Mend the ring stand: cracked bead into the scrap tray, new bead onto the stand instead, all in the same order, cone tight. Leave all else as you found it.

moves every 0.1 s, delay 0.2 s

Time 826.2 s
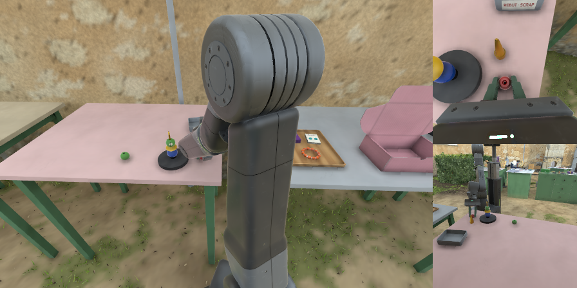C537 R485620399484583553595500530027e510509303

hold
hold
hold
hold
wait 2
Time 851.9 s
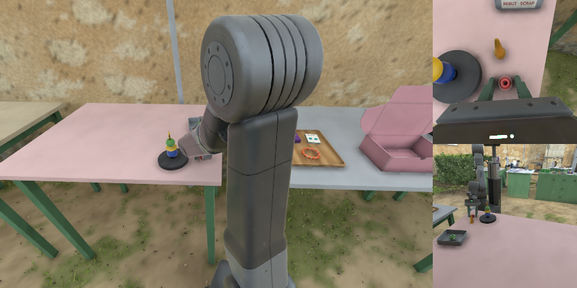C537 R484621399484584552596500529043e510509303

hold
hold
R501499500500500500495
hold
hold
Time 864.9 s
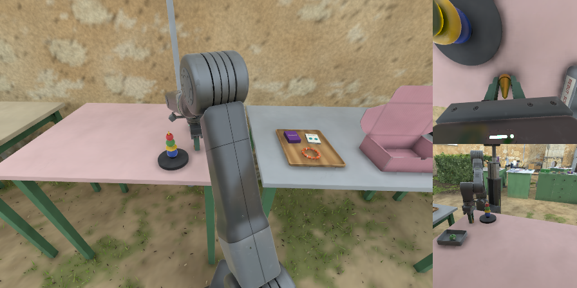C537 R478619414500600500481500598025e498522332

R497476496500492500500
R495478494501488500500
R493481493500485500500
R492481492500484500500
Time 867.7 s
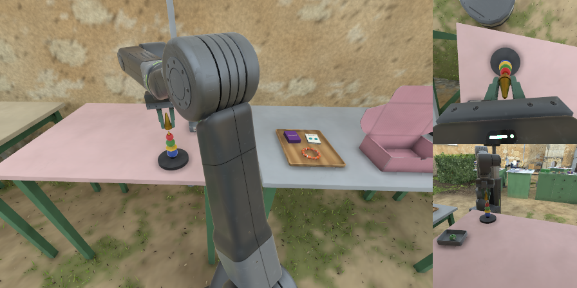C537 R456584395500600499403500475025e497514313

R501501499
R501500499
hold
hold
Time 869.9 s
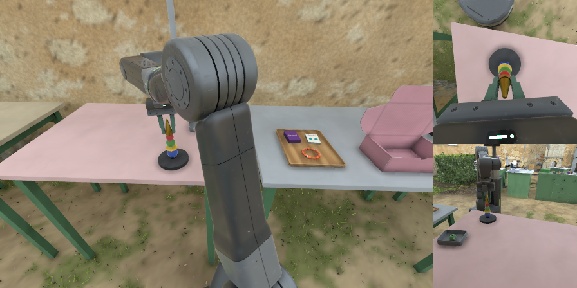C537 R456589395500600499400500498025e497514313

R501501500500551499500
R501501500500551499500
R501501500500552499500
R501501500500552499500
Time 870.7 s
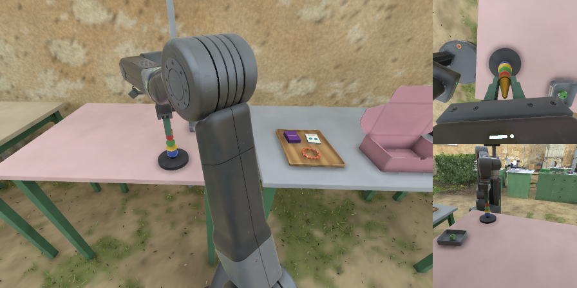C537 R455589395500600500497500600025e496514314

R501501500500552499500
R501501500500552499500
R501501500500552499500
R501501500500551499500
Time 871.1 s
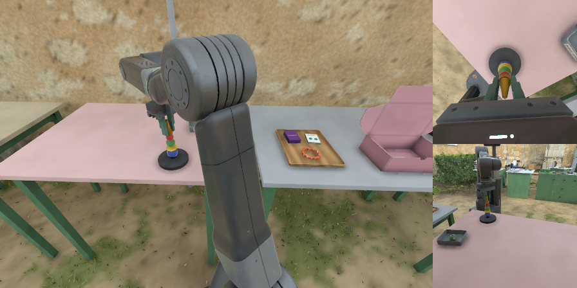C537 R455589395501600499569500573025e496514314

R501501500500551499500
R501501500500552499500
R501501500500552499500
R501501500500552499500
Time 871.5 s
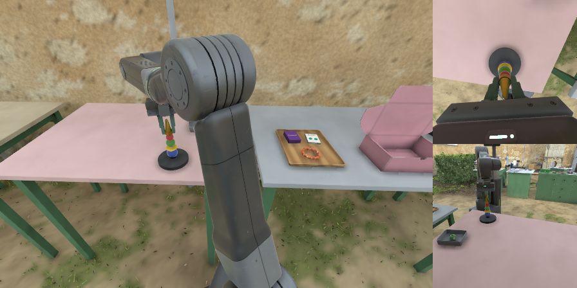C537 R455589395500600499600500503025e496514314

R501501500500551499500
R501501500500551499500
R501501500500552499500
R501501499500552499500
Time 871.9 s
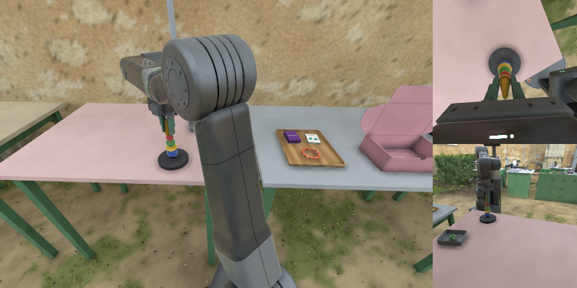C537 R455589395500600499573499431025e496514314

R501501499500552499500
R501501499500552499500
R501501499500551499500
R501501499500548499500
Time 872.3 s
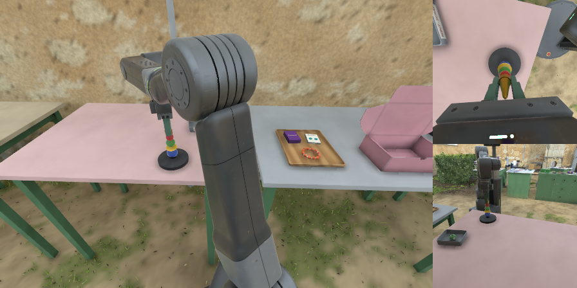C537 R455589395499600499502499400025e496514314

R501501499499530500500
R501501499499510500500
hold
hold
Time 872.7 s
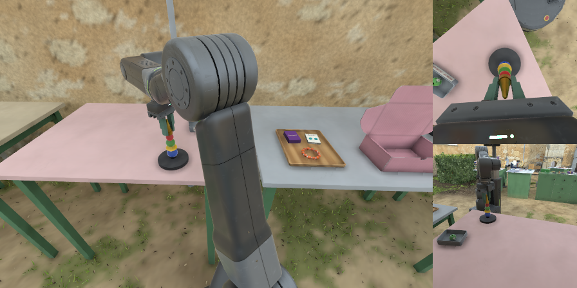C537 R455589395499600499449499414025e497514314

R501499499500500500500
hold
hold
hold
R501499499500500500510
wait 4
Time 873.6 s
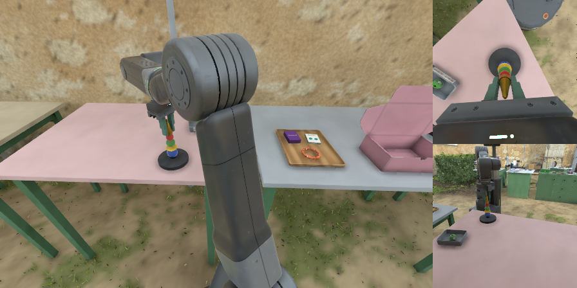C537 R456589395499600499449499414033e497514313

hold
R501500500500492500500
R501501500500472500500
R501501499500456500500
R501500499500450500500
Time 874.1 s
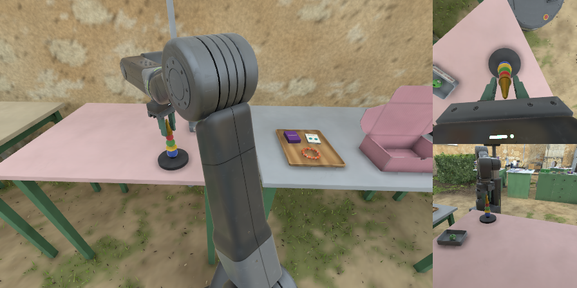C537 R456589395500600499458499409035e497514314

R501500499500449500500
R501500499499450501500
R500500499499450501500
R501499500500450500500
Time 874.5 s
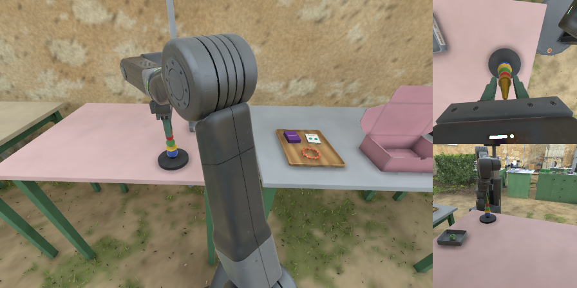C537 R456589395500600499532499405035e496514314

R501499500500449500500
R500499499500449501500
R500499499500450501500
R501499499500450501500
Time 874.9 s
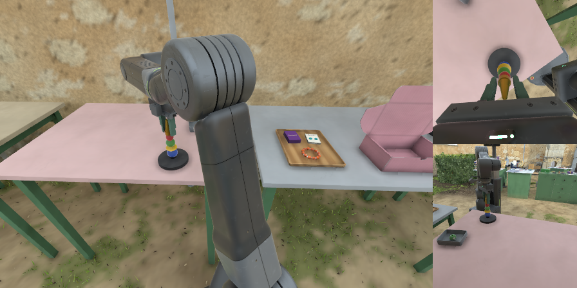C537 R456589395501600498589499454035e496514314

R501500500500450500500
R501500500500450500500
R501499499500449501500
R501499499500449501500
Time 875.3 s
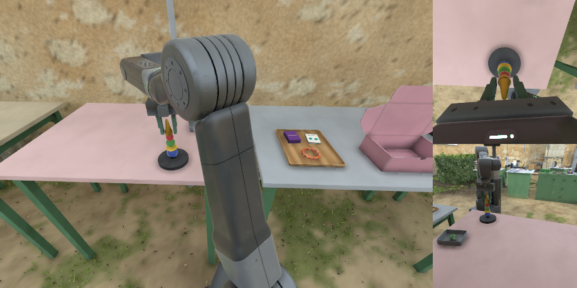C537 R456589395501600499596500528035e496514314

R501499499500450500500
R500500499500450500500
R500500499500449501500
R501499500500449501500
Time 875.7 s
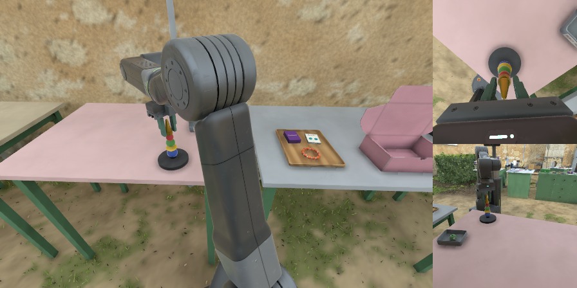C537 R456589395501600499549500587035e496514314

R501499500500450500500
R501499499500450500500
R501499499500450501500
R501499499500450501500
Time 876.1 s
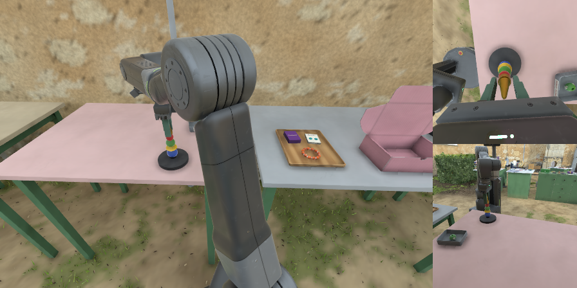C537 R456589395501600499474501597035e496514314

R501500499500449500500
R500500499500449500500
R500499499500450501500
R501499500500450501500
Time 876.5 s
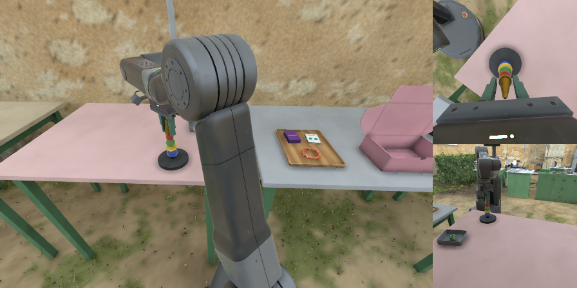C537 R456589395501600499414501551035e496514314

R501499500500455501500
R500499499501470501500
R500498499501484500500
R501498499501494500500
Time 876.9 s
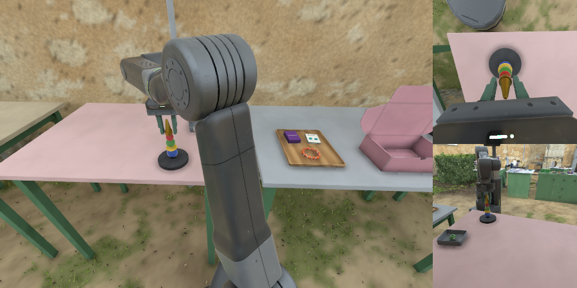C537 R456589395500600499401500484035e497514313

hold
hold
R501500500500500500479
hold
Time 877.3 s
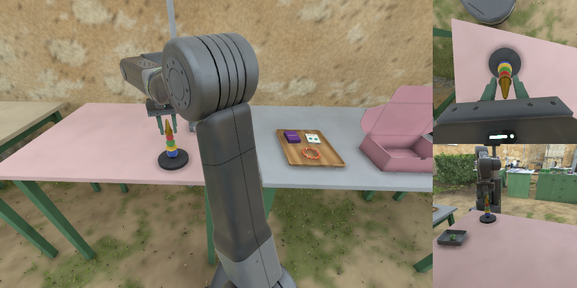C537 R456589395500600500403500475035e497514313

R500499499
hold
hold
hold
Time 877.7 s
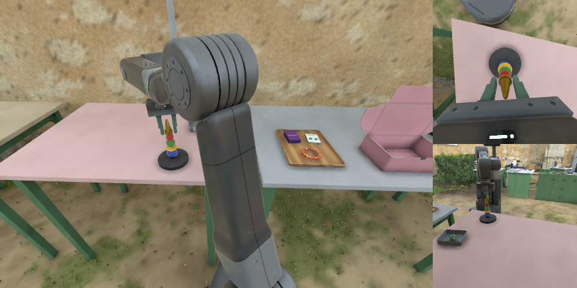C537 R455589395500600500403500475025e497514313

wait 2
R501500499500522500500
R501500499500544500500
R501500499500551500500
R501501499500551500500
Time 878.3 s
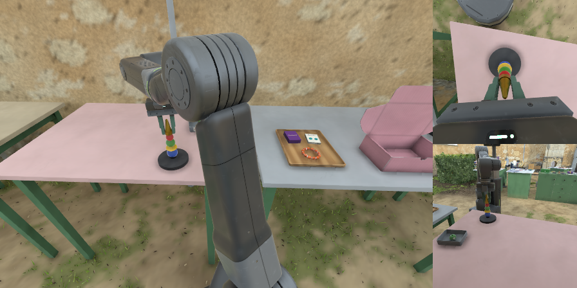C537 R455589395500600500400500498025e497514313

R501501499500551500500
R501501499500551500500
R501501499500552500500
R501501499500552500500
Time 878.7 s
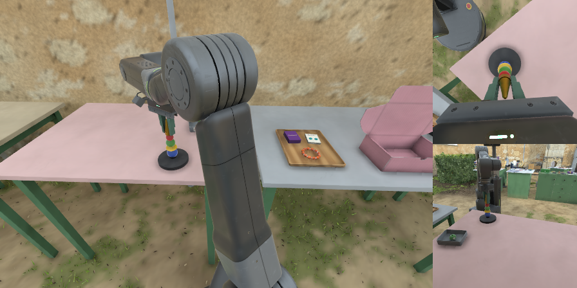C537 R456589395500600501428500569025e497514313

R501501499500551500500
R501501499500551500500
R501501499500551500500
R501501499500552500500
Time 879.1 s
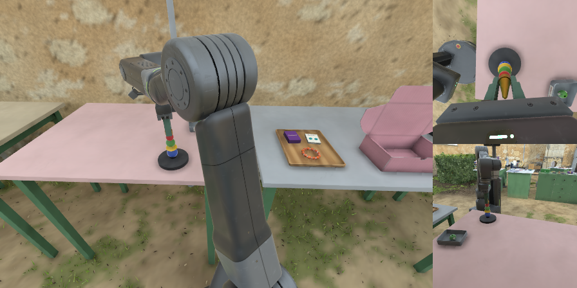C537 R456589395500600500498500600025e496514313

R501501499500552500500
R501501499500551500500
R501501499500551500500
R501501499500552500500
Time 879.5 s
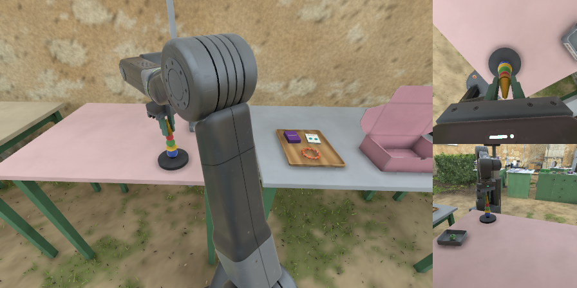C537 R456589395501600500569500572025e496514314

R501501499500552500500
R501501499500551500500
R501501499500551500500
R501501499500552500500
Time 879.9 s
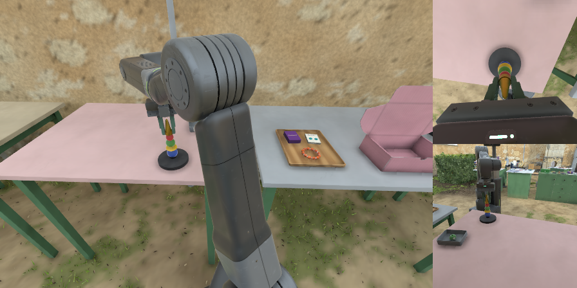C537 R455589395500600499600500502025e496514314

R501501499500552500500
R501501499500551500500
R501501499500551500500
R501501499500551500500
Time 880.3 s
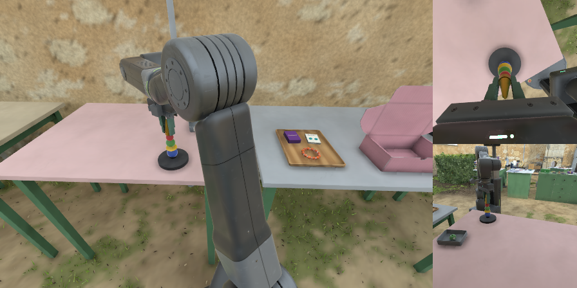C537 R455589395500600499572500431025e496514314

R501501499500552500500
R501501499500552500500
R501501499500551500500
R501501499500548500500
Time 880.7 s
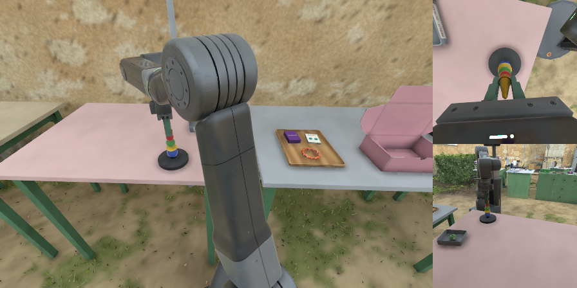C537 R455589395500600500502500400025e497514313

R501501499500530500500
R501501499500510500500
hold
hold
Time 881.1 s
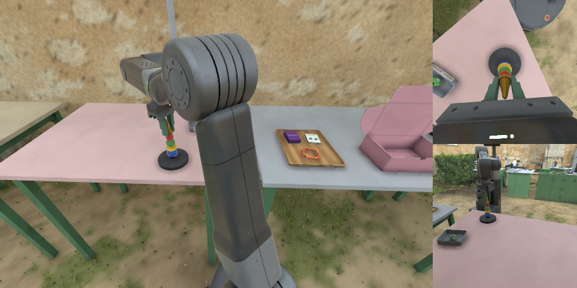C537 R455589395499600500449500414025e497514313

R501499499500500500500
hold
hold
hold
R501499499500500500510
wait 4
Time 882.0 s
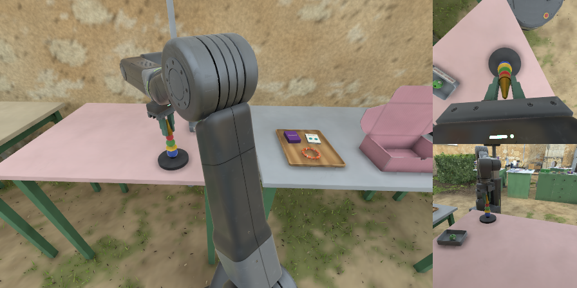C537 R455589395499600500448500414029e497514313

hold
R500500500500491500500
R501501499500472500500
R501501499500456500500
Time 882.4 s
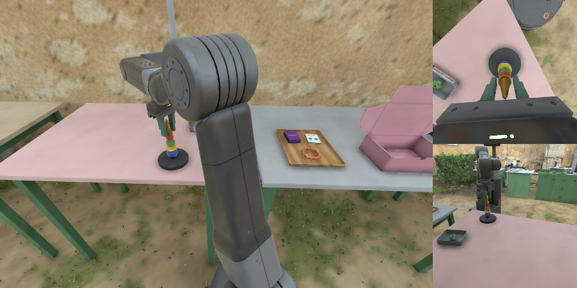C537 R455589395500600500453500412035e497514313

R501500499500450500500
R501500499500450500500
R501500499500450500500
R501499500500449500500
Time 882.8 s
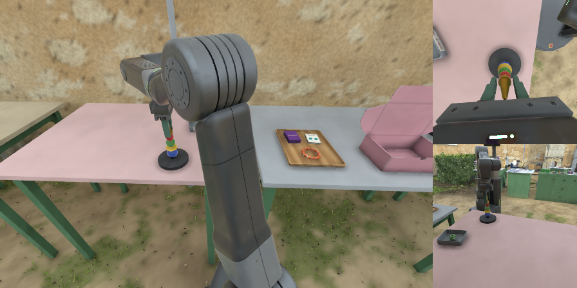C537 R455590395500600500522500402035e496514314

R501499500500449500500
R501499499500450500500
R501500499500450500500
R500500499500450500500
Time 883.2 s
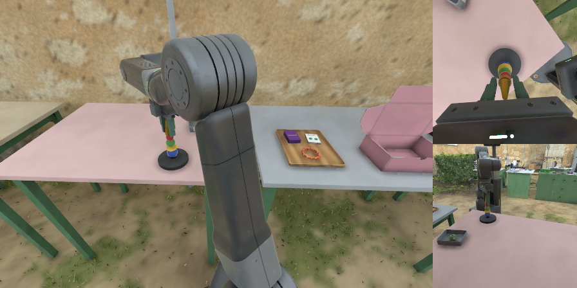C537 R456590395500600500584500446035e496514314

R500499499500450500500
R501499499500449500500
R501499500500449500500
R501499500500450500500
